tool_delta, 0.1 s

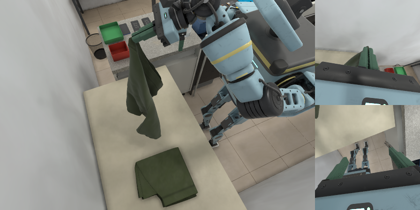R 85 599 715, 0 100 0, -24 0 97, 110. L -73 329 415, -90 43 -3, -13 -20 97, 2. Base. Camera 1041, -3 88 48, 100 3 0

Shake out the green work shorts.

R500500500 L514506496495506511502
